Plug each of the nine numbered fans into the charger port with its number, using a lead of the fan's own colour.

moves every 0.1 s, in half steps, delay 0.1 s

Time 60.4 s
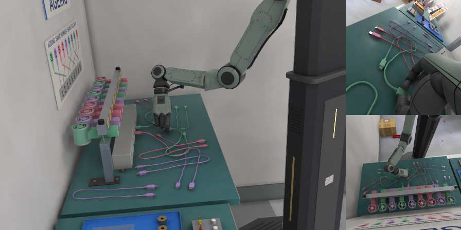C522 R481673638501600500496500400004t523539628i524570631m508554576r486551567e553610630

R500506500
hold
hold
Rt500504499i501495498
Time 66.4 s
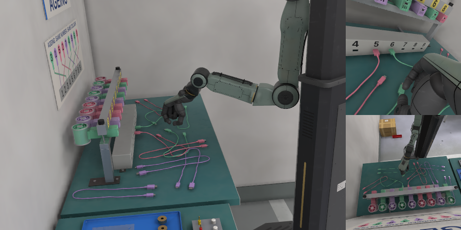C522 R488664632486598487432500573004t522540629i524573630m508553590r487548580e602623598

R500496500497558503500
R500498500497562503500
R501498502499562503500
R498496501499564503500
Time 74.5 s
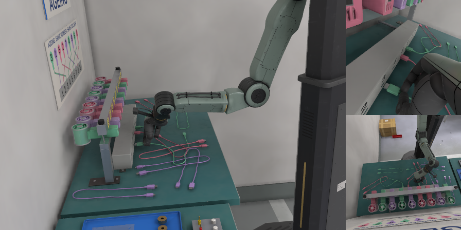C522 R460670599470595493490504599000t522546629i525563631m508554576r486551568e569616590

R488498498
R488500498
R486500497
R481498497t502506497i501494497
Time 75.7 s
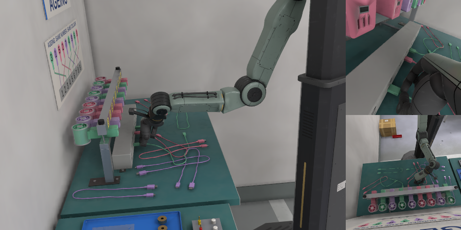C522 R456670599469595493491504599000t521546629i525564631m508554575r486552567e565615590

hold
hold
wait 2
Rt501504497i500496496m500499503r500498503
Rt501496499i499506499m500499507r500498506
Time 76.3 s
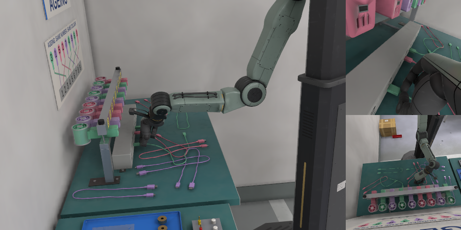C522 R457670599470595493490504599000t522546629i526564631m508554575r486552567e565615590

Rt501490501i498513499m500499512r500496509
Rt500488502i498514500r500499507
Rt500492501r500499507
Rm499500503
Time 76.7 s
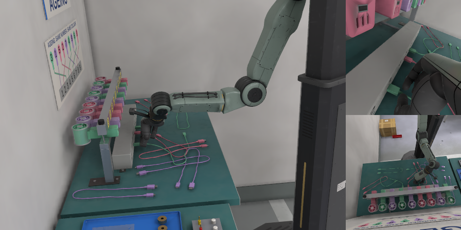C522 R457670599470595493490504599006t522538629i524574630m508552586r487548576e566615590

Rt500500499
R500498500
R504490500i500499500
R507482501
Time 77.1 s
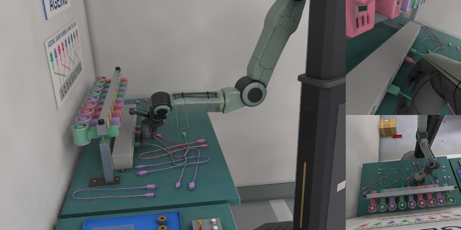C522 R457670599470595493490504599011t522535629i523578630m508552589r487549580e566615590

R514472503500498500500
R519466505500494500500
R517472510500484496500
R513482514501472493500
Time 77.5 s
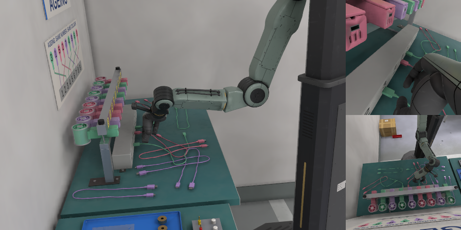C522 R460664599470595493488504599011t522535629i523577630m508552589r487549580e569617590

R510490519504462490500
R509494522506454489500
R508494525506448489500
R508494525508442488500
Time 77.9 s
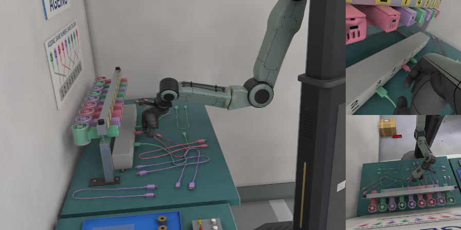C522 R462661603480597488462503592011t522535629i523577630m508552589r487549580e574618594

R508494525510440487500
R508496525511440489500
R506496526511440491500
R508498525514440492500
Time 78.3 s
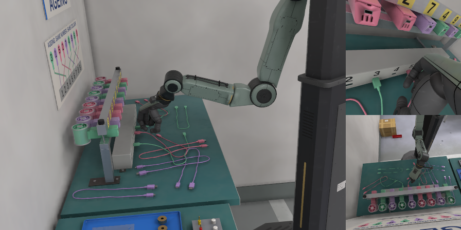C522 R465660608494599489426503567011t522535629i523577630m508552589r487549580e578620598

R508498525515442494500
R508496525514442496500
R508496525514442498500
R508498525514442498500
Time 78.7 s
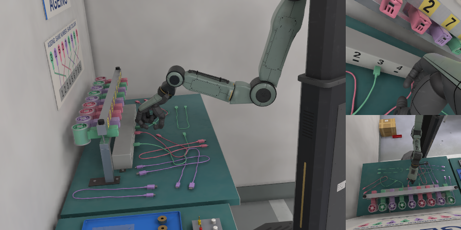C522 R466659614502600499404502528011t522535629i523577630m508552589r487549580e579620601

R507498523515440500500
R507498523516440502500
R510500524515442505500
R510500524513444505500
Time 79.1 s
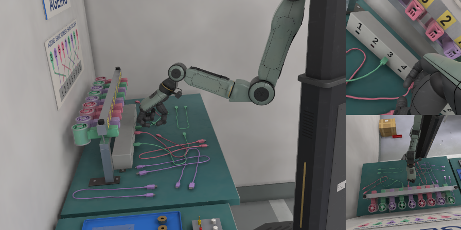C522 R468659620499599512401501483011t522535629i523577630m508552589r487549580e579620604

R509502522511448506500
R509504520511456506500
R507512517508466503500
R505518513505474502500
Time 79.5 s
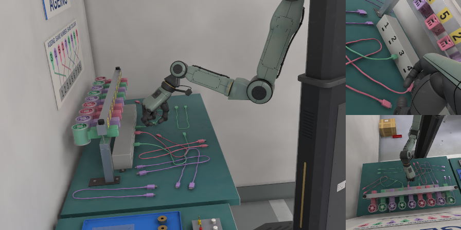C522 R470659625488597519415500447011t522535629i523577630m508552589r487549580e579619607

R502524510503484503500
R502530506
R501520502
hold
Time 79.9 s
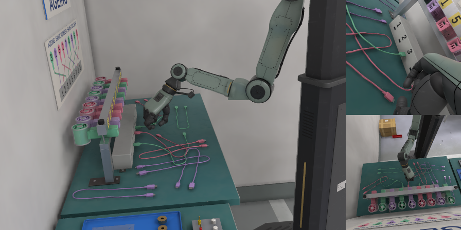C522 R470664627484597519423500436011t522535629i523577630m508552589r487549580e579619608

R500500500
hold
R500502500
R503518501
R505536502499498498500
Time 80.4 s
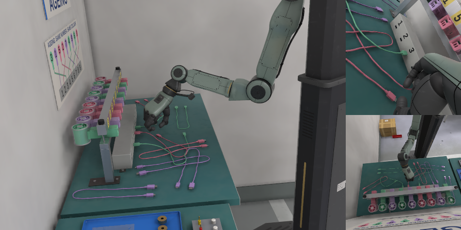C522 R470666627484597519423500436011t522535629i523577630m508552589r487549580e579619608

R504538500
R500524500
R500516500
R502512499
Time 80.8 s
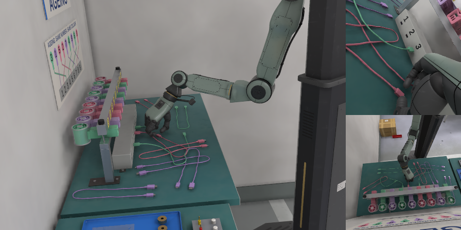C522 R471672627485597519423500436011t522535629i523577630m508552589r487549580e579619608

hold
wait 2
Rt500503500i500497500
Rt500504500i500495500
Rt500504500
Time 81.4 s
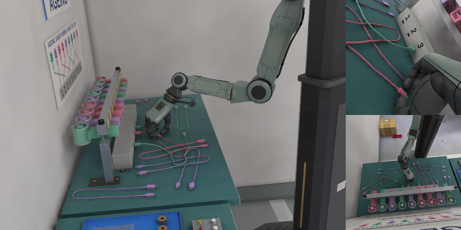C522 R471674627484597519423500436010t522536629i523577630m508552589r487549580e579620608

Ri501495500
Rt500502500i501495500
Ri501495500
Rt500502500i500495500
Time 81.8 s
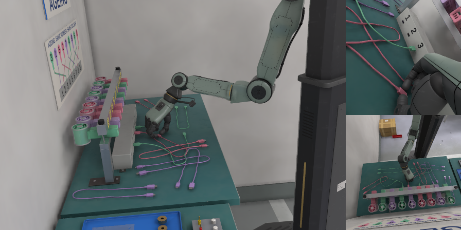C522 R471674627484597519423500436003t522540629i524571631m508552589r487549580e579620608

Rt500503500i500495500
Rt500499500i500499500
Rt500503498i500497498r500500499
Rt500505497i501495497m500500497r500500497
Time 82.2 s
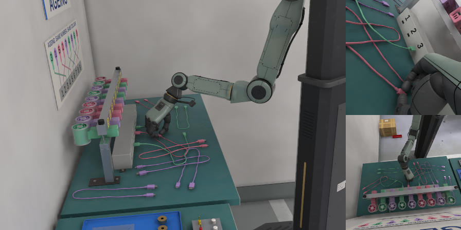C522 R471674627484597519423500436001t522540629i524568631m508552589r487549580e579620608

Rm501500496r500500496
R501498502
R500492500t501506498i501494497m500500496r500500497
R500486500m500500496r500500497
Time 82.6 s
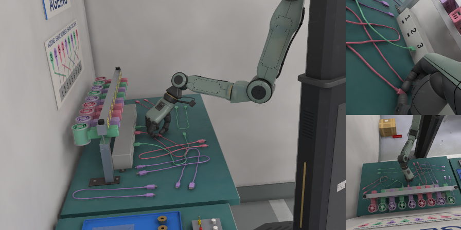C522 R471674627484597519423500436000t522541629i524568631m508552585r487549576e579620608

R500482500t501507497i501493497m500500496r500500497
R500482500m500500496r500501497
R498484501m500500496r500501497
R498490501
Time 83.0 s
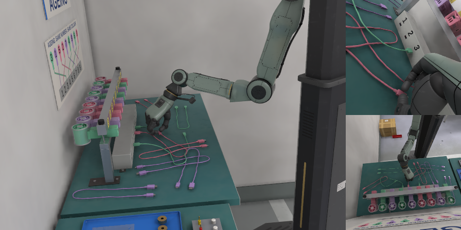C522 R471670627484597519423500436000t522541629i524567631m508552580r487549572e579620608

R500496500m500501497r500501497
hold
hold
R502480499500504500500m500501499r500501498
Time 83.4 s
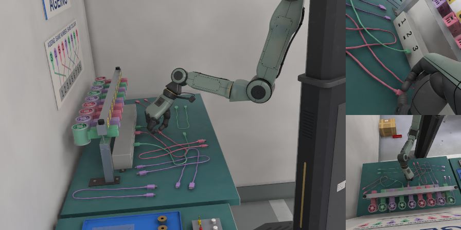C522 R471669627484597519423500436000t522541629i524567631m508553577r487550569e579619608

R504462500500512500500
R510468498500524500500
R520484496500534500500
R530500494500544500500
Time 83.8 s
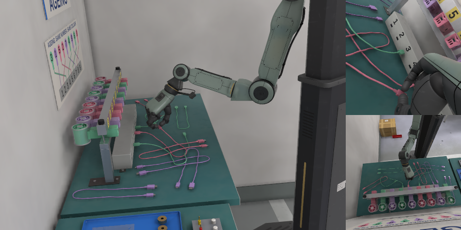C522 R473663627487597521416500446001t522541629i524567631m508554576r487551567e581620606

R541510494500552500500
R547514493500556500500
R549516492500558500500
R549516492502556499500
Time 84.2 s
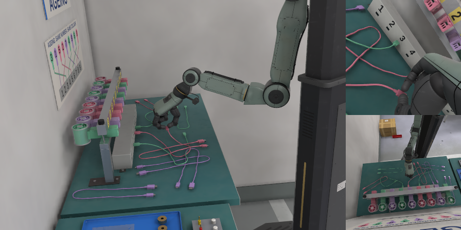C522 R482665626496597523401500483001t522541629i524567631m508554576r487551567e593622601

R549514492502554499500
R552512493502556499500
R552508493502558499500
R552504493502558499500
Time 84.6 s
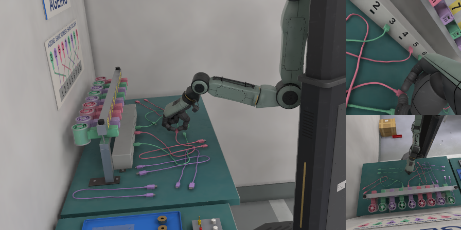C522 R494668625506597523403500526001t522541629i524567631m508554576r487551567e604623598

R556500494499560498500
R557496496499562498500
R557492496501564497500
R554488495501564497500
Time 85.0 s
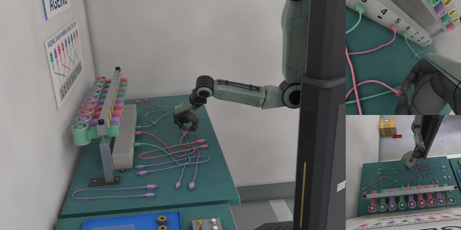C522 R506667624515597518425500566001t522541629i524567631m508554576r487551567e608623598

R550486496498562496500
R547488498498560496500
R540494496500556496500
R531502496500548496500
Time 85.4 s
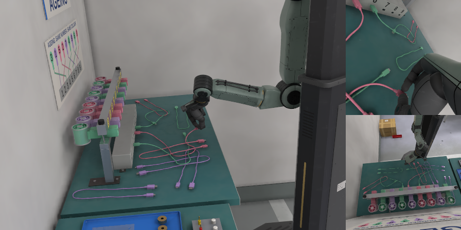C522 R517665623521597509463500593001t522541629i524567631m508554576r487551567e605623598

R521518498498538496500
R513532499498528496500
R506536500498516496500
R502530499499506498500
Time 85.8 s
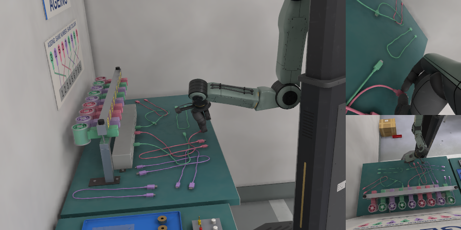C522 R521669622524597503488500599001t522541629i524567631m508554576r487551567e601623597

R500522500
R500516500
R502510499
R502506499
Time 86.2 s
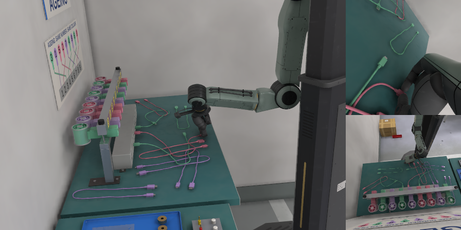C522 R522674622525597502490501599001t522541629i524568631m508554576r487551567e600623597

R500504500
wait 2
Rt501504499i501496498
Rt500501500i500499500
Rt500499500i500501500
hold
Rt500498500i500502500
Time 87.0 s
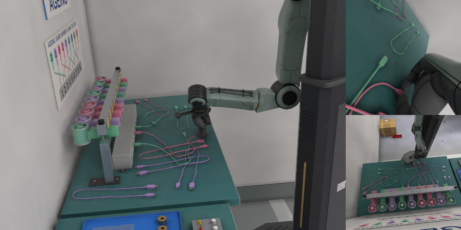C522 R522674622524597502490501599001t521541629i524568631m508554576r487551567e601623597

hold
Rt500495500i499505500
Rt501492501i499510499m500499505r500498505
Rt501495500i499511499m500498509r500499506
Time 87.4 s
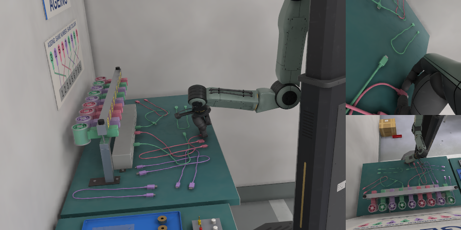C522 R522674622525597502489501599007t521537629i524571631m508554576r487551567e601623597

Ri499506499m500498509r500499506
R500498500t500502499i500501500m500500507r500499507
R500490500t500502500i500498500m500500505r500499506
R500480500r500499505
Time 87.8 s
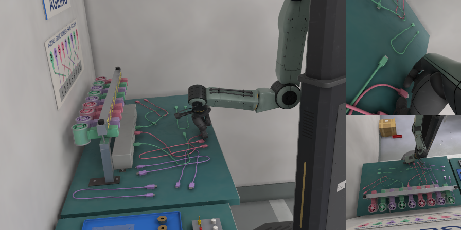C522 R522674622525597502489501599013t522534629i523579630m508552586r487549576e601623597

R500470500
R500472500m500500501
R500484500
R500496500
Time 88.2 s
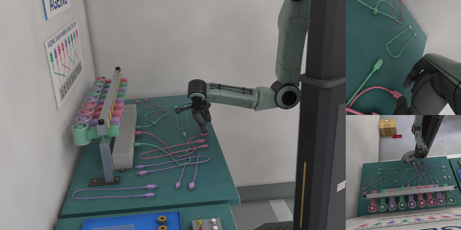C522 R522668622524597502489501599011t522535629i523578630m508552589r487548579e600623597

hold
hold
B502500500
B509500500
B520500500
